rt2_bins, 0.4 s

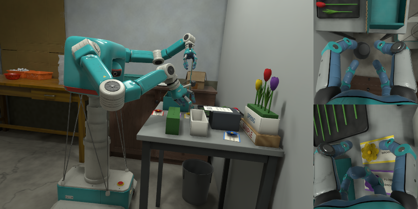R 547 -224 831, 57 27 -78, -69 -35 -63, 9, tips 0 -40 123, 40 0 123, 0 -17 79, -40 0 123. L 580 180 1021, 7 -49 -87, -76 -59 28, 45, tips 0 29 123, 29 0 123, 0 -29 123, -29 0 123. Base. Camera 445 -1220 1043, -5 98 -21, 100 7 6

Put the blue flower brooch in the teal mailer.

0 135 130 111 128 128 128 236 128 128 128 128 128 128 128 128 128 128 128 128 128 128 128 128 128 128 163 128 128 128 128 128 128 128 128 128 128 128 128 128 128 128
